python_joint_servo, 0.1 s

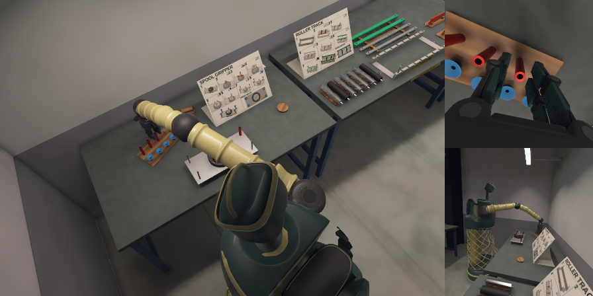R joints 107 -13 -15 49 21 -60 -17, 1004 -125 929, 1 0 -100, 25 -97 0, 36. Torso joints 707. Base. Camera -115 219 2289, 45 -33 -83, -70 -71 -11
arm.servo_j([1.864, -0.223, -0.262, 0.848, 0.360, -1.047, -0.299])
arm.gripper.move(0.036)
torso.move(0.707)
base.move(0.000, 0.000, 0.000)

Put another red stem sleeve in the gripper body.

arm.gripper.move(0.000)
